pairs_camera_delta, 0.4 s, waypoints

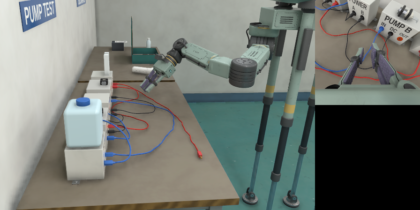R -47 -79 1354, -66 74 -14, -61 -41 68, 20. Base. Camera 512, 2 -93 -36

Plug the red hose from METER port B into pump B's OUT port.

position x=+72 y=+50 z=-125 rotation rx=+1.7 ry=-21.0 rz=-4.0 | base forward=+0 left=+0 turn_left=+0.0
